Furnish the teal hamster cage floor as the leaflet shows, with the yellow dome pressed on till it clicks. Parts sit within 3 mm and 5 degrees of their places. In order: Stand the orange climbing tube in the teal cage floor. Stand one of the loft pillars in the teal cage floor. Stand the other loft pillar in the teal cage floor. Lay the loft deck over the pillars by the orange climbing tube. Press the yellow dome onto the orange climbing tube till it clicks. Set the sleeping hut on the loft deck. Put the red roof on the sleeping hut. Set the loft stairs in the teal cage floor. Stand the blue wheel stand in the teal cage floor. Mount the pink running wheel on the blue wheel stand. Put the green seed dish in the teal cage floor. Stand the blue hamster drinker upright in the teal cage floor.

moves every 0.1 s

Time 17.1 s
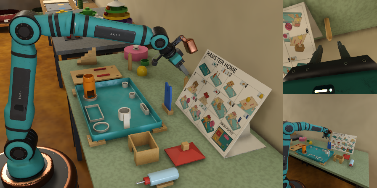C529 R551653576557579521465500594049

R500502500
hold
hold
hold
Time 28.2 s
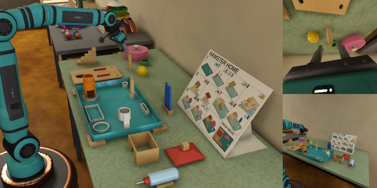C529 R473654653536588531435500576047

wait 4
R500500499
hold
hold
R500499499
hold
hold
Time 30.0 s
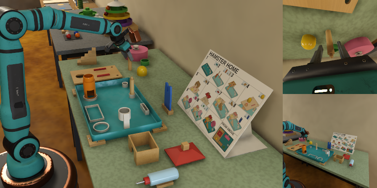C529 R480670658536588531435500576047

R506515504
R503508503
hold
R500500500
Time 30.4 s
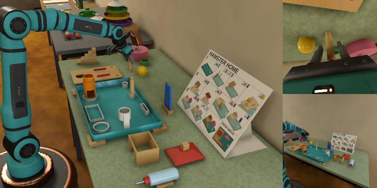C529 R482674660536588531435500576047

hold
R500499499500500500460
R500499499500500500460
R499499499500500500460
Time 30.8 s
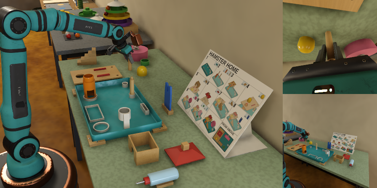C529 R482674660536588531435500576021

R499499499500500500476
hold
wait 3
R499488497
R499478492500501500500
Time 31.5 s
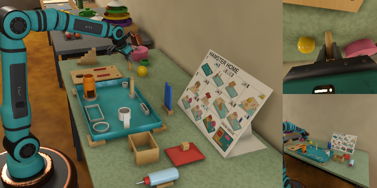C529 R482674660536588531435500576020

R498469476500502500500
R496468459500504500500
R495473443500505500500
R494478434500506500500
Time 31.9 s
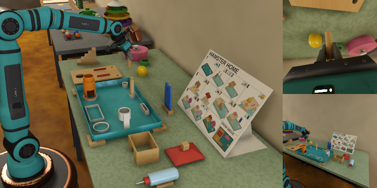C529 R481665649537588530438499579020

R493485429500506500500
R494490428499507500500
R494493427499507500500
R494496428499507500500
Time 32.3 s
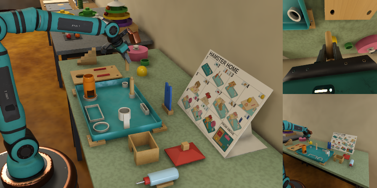C529 R480661627539588527444499583020

R493499431499506500500
R494503437499505499500
R495510453499504499500
R497516471
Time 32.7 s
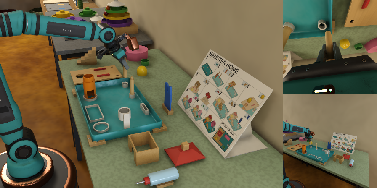C529 R478661606540588525449499586020

R498515486
R499511495
R499505498
hold
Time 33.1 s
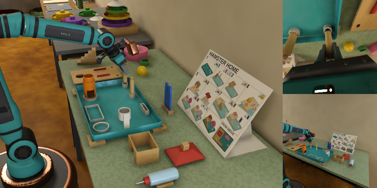C529 R478666603541588524450500586020

hold
hold
hold
R499500500500500501500
R499501500
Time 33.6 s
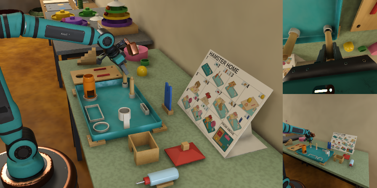C529 R478666603541588524450500586020

R499503500500500502500
R499503500
R499504500
R499505499
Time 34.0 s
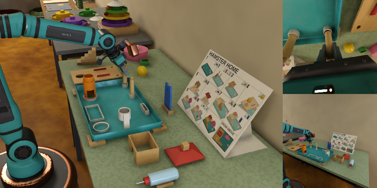C529 R478668603539589524450499586020

R499506499
R499506499
R499506500
R499506500
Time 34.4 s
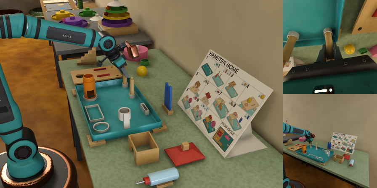C529 R478670603539589524450499586020

R499506500
R499506500
R499506499
R499506499
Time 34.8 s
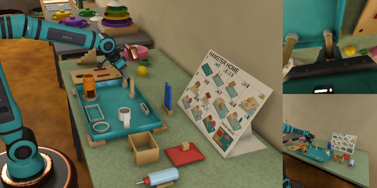C529 R478672603539589524450499586020

R499505499
R499504500
hold
hold
R499499500500500500500
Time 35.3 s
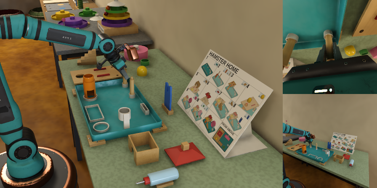C529 R478673603540589524450500586020

hold
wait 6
R499499499500500500514
hold
hold
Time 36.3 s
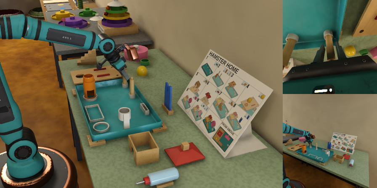C529 R478673603540589524450500586034

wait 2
R499493500
R500486500500500501503
R497471499
R492456498500501501515
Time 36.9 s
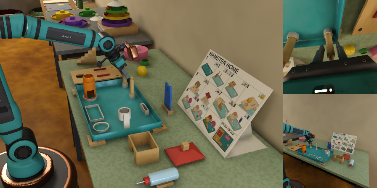C529 R478670603539589524450499586037

R477454495500502501500
R459466493499503501515
R445487499499505502500
R440504512499506503514
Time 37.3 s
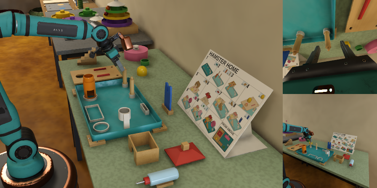C529 R468658601539589522452499588066

R442514527499506503500
R446518538498506503513
R450519544498505503500
R452519548499505503511
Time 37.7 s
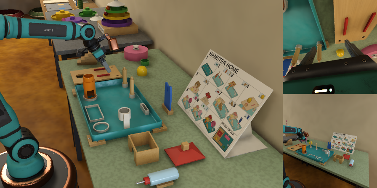C529 R450663611538591517459500591093

R455518549499505503500
R459517547500505503505
R466514541499504503500
R474512532500503503500
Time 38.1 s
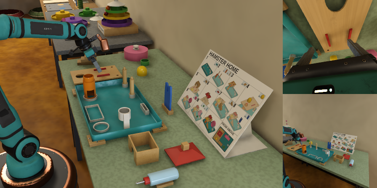C529 R436669626537592514464500593109

R482508522500502502500
R489504513
R494502507
hold
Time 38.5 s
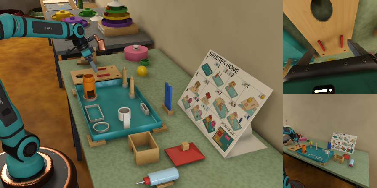C529 R432671632535593513466500594109

hold
R499499500
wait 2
R503508501
R506516502
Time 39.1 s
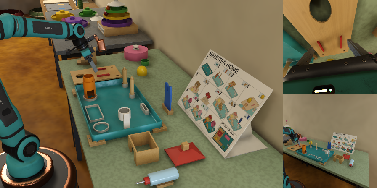C529 R431671632535593513466500594109

R509523503
R509522502
R507516501
R504510500
